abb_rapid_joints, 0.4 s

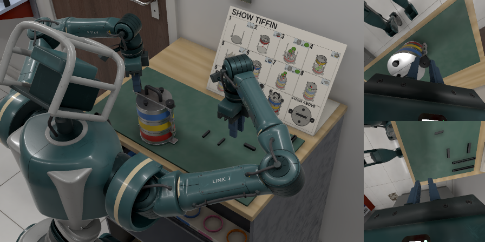R joints 119 56 -95 112 -68 102 -33, 390 -240 198, 0 0 -100, 100 -1 0, 20. L joints 105 39 -81 110 -72 103 -153, 392 131 181, 0 0 -100, 73 68 0, 25. Torso joints 361. Base. Camera -457 -809 1177, 55 49 -68, 63 -77 -6
T_ROB_R: MoveAbsJ [119.4,56.2,-95.1,111.7,-67.5,101.8,-32.6], vmax, fine, tool0;
T_ROB_R: g_MoveTo 20.1;
T_ROB_L: MoveAbsJ [105.0,38.7,-80.7,110.1,-72.4,102.8,-152.9], vmax, fine, tool0;
T_ROB_L: g_MoveTo 25.3;
Set_torso [360.8];
Set_base [0.0,0.0,0.0];

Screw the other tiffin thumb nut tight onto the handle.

T_ROB_L: MoveAbsJ [105.4,38.7,-81.4,110.2,-72.3,102.3,-143.7], vmax, fine, tool0;
T_ROB_L: g_MoveTo 40.3;
Set_base [0.0,0.1,0.0];
